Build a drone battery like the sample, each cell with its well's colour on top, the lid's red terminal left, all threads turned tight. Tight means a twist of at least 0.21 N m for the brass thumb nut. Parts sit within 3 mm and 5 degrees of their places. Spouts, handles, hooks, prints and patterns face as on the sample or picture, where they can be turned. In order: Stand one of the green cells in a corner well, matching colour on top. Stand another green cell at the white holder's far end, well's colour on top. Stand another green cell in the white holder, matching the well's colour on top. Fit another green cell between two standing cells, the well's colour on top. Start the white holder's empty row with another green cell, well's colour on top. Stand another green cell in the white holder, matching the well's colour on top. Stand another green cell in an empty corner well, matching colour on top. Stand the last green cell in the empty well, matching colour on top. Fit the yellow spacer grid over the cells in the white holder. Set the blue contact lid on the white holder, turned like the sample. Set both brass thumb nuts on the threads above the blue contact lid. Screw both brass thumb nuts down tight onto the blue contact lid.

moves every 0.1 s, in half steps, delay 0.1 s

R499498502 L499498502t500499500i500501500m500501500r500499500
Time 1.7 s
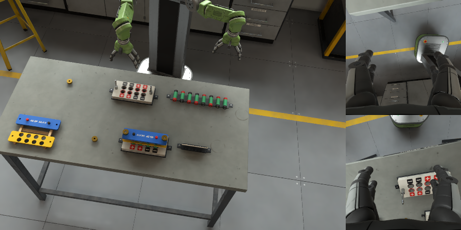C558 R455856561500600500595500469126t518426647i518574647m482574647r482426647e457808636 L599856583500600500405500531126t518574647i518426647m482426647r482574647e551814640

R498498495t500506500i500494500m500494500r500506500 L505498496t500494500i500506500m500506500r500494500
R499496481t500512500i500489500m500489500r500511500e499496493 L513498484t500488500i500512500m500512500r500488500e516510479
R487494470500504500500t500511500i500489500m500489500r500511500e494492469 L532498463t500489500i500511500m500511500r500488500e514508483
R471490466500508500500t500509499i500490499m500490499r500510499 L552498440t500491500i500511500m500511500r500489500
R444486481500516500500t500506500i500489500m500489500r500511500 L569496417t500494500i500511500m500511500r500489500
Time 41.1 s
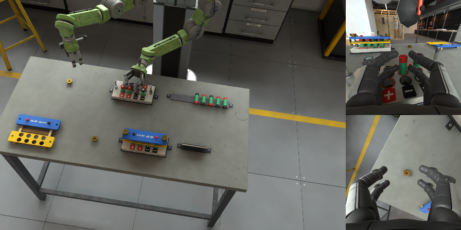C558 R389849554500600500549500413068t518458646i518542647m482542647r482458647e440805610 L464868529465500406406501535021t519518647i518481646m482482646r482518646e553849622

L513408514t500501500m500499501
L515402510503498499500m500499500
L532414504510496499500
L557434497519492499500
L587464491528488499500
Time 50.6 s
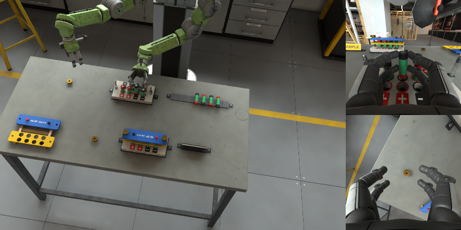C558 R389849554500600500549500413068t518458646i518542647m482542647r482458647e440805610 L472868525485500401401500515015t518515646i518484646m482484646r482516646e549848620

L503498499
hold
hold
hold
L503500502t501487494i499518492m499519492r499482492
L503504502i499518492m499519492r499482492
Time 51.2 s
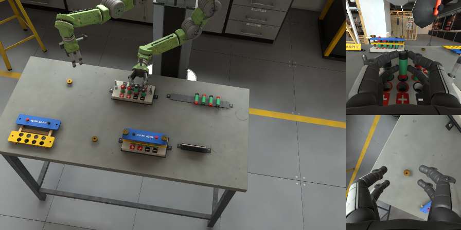C558 R389849554500600500549500413068t518458646i518542647m482542647r482458647e440805610 L472868525485500401401500515015t519515646i518484646m482485646r482516646e549848620

L503508502i499518492m499519492r499482492
L502510501498498499500t500487495i499519492m499519492r499482492
L502510501i499519492m499519492r499482492
L502510501i499519492m499519492r499482492
L502510501i499518492m499519492r499482493
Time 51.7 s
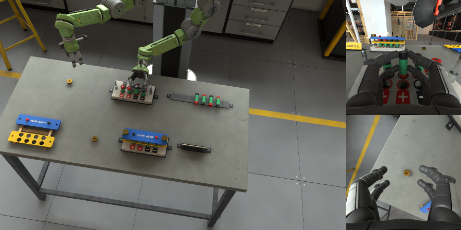C558 R389849554500600500549500413068t518458646i518542647m482542647r482458647e440805610 L472870525486499401401501514015t519515646i518484646m482485646r482516646e548848620

L502510501i499518492m499518492r499482493
L502510501i499519492m499518492r499482493
L502510501i499519492m499519492r499482492
L502508501i499518492m499519492r499482492
Li499518492m499518492r499482492
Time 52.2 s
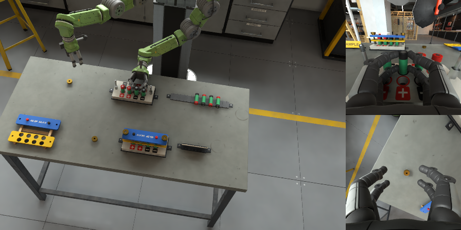C558 R389849554500600500549500413068t518458646i518542647m482542647r482458647e440805610 L472873525486499401401501514015t519515646i518484646m482485646r482515646e547848619

Li499519492m499518492r499482493
Li499519492m499519492r499482493
Li499519492m499519492r499482492
Lt500488495i499517493m499517493r499484493
Lt500495498i499508497m499508497r499493497
Lt500501500i500500501m500499500r500501500
Lt500501500i500499500
Lt500501500i500498500m500498500r500502500
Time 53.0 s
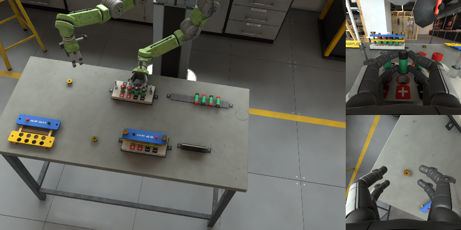C558 R389849554500600500549500413068t518458646i518542647m482542647r482458647e440805610 L472873525486500401401501514018t519517647i518483646m482484646r482516646e547848619

Lt500501500m500498500r500502500
Lt500501500
Lm500498500r500503500
Lm500497500
L503496502r500504501
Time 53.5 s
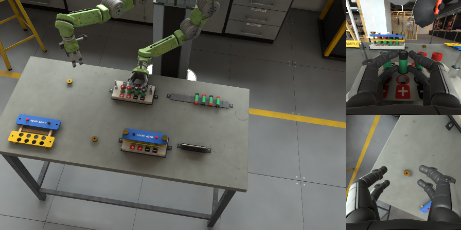C558 R389849554500600500549500413068t518458646i518542647m482542647r482458647e440805610 L472873525486500401401501514021t519518647i518481646m482483646r482516645e547848619

L503494506
L503480511m500497501r500504501
L505464516i500501500
L505440519m500500501r500500499
L505420519t500501500m500501500r500499500
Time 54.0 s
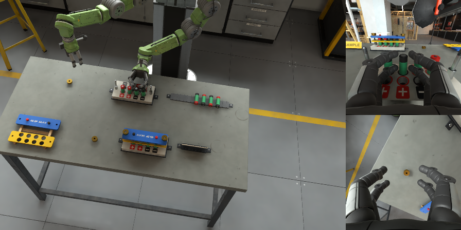C558 R389849554500600500549500413068t518458646i518542647m482542647r482458647e440805610 L473869528486500401401501514020t519518647i518481646m482480646r482521646e550848622

L507406516502500501500i500499500m500501500
L514402512505500498500
L535420503515498497500t499501500
L558442495528498495500
L585472488543498492500m500499500
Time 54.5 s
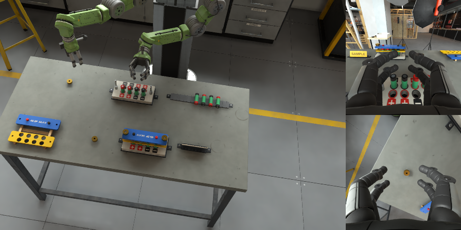C558 R389849554500600500549500413068t518458646i518542647m482542647r482458647e439805610 L478848530486508401401501514022t519519647i518481646m482481647r482520646e557845625

L605492483556496490500
L616508480561496488500
L619512479564496488500
L617514478564496488500
L617514478567498487500
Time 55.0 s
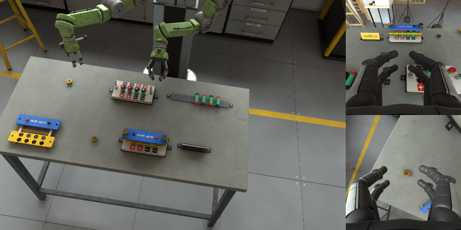C558 R389849554500600500549500413068t518458646i518542647m482542647r482458647e439805610 L505848525492556417401503512023t518520647i518481646m482480647r482519646e564838626

L618516477567498487500
L618516477567496487500
L619516475567496487500
L619516475567496487500
L612522475561496488500
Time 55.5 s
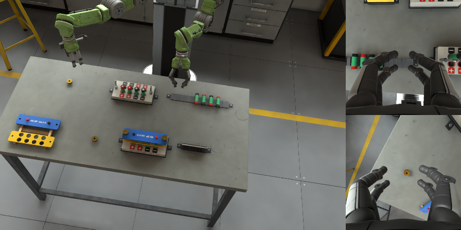C558 R389849554500600500549500413068t518458646i518542647m482542647r482458647e439805610 L535854520500592462401506514023t518520647i518481646m482480647r482519646e561825607

L598530479554496489500
L574546486540498490500
L548558492526500494500
L525568500514500496500
L510568503
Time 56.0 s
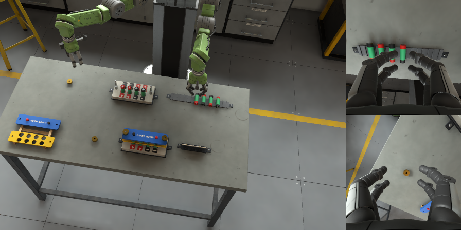C558 R389849554500600500549500413068t518458646i518542647m482542647r482458647e440805610 L554865516508600499401508515023t518520647i518481646m482480647r482519646e563818592

L500556504
L498538503
L499518502
L502506501
L502500501
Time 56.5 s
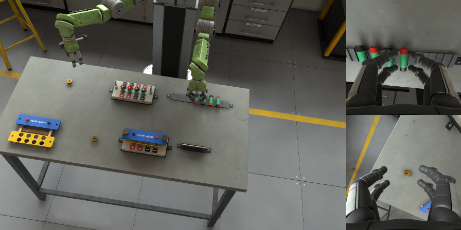C558 R389849554500600500549500413068t518458646i518542647m482542647r482458647e440805610 L554876517509600499401509515023t518520647i518481646m482480647r482519646e563822593

hold
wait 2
L501502503
L503506504
L503514504
L503518502
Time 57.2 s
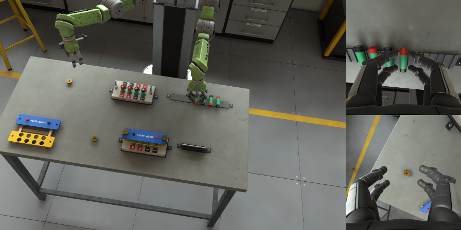C558 R389849554500600500549500413068t518458646i518542647m482542647r482458647e440805610 L555877517509600499401509515023t518520647i518481646m482480647r482519646e563823593

L503520502
L503518502
L503514502
L502508501
hold
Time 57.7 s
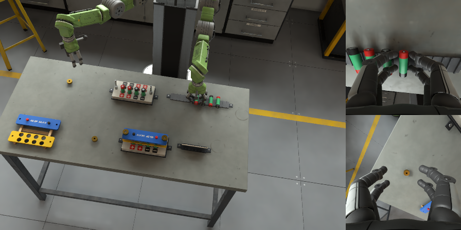C558 R389849554500600500549500413068t518458646i518542647m482542647r482458647e440805610 L555882517509600499401509514023t518520647i518481646m482480646r482519646e563825594

hold
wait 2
Lt500497500i500502500m500502500r500498500
Lt500495500i500504500m500505500r500496500
Lt500495500r500496500
Lt501500500i500501500m500505500r500499500
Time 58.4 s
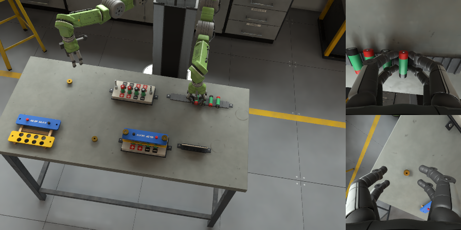C558 R389849554500600500549500413068t518458646i518542647m482542647r482458647e439805610 L555882517509600499401509515018t518517647i518482647m482483647r482518647e563825594

Lt500496498i500505498m500504498r500495498
Lt500491496i500512495m500511495r500487495
Lt500486494i500519492m500518492r500480492
Lt500486494i500519492m500518492r500480492
hold
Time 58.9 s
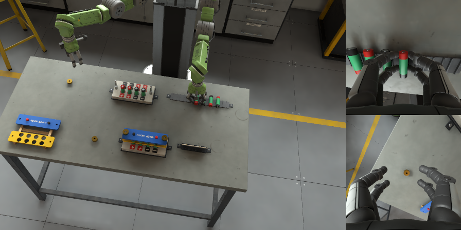C558 R389849554500600500549500413068t518458646i518542647m482542647r482458647e439805610 L555882517509600499401509515015t518515646i518484646m482485646r482516646e563825594

L503488502
L503474502t500487495
L501450503
L501428503
L499408502
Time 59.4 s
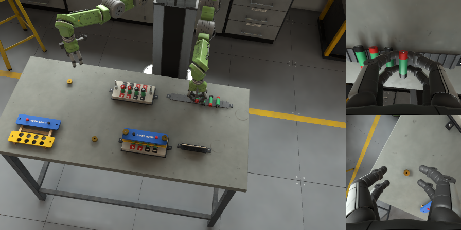C558 R389849554500600500549500413068t518458646i518542647m482542647r482458647e440805610 L555873517509600499401509515015t518515646i518484646m482485646r482516646e563821594

L495402504497500501500
L478408506487500502500
L458426513476500505500
L429448520462500506500
L407466524449502509500
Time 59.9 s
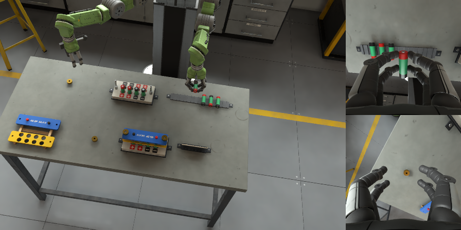C558 R389849554500600500549500413068t518458646i518542647m482542647r482458647e440805610 L546852518506598482401508513015t518515646i518484646m482485646r482516646e561817600

L392480529441504511500
L385484530436504512500
L383486529435502514500
L383486529434502516500
L384488527432504515500
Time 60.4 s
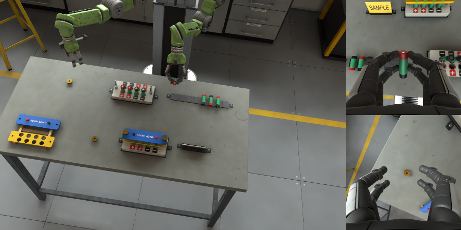C558 R389849554500600500549500413068t518458646i518542647m482542647r482458647e439805610 L517848524496574433401505512015t518515646i518484646m482485646r482516646e562834621

L384488527432504515500
L382490526433504513500
L382490526433504513500
L386496524436504512500
L397504521443504512500
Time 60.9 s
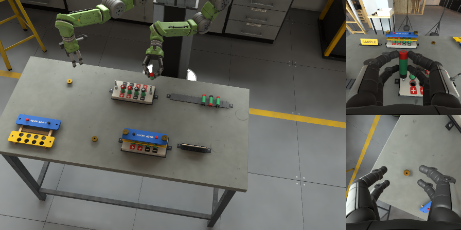C558 R389849554500600500549500413068t518458646i518542647m482542647r482458647e439805610 L484844530488520403401501512015t518515646i518484646m482485646r482516646e561844626

L420522517454504509500
L445542513467504507500
L473566508482504504500
L492578502
L502580501
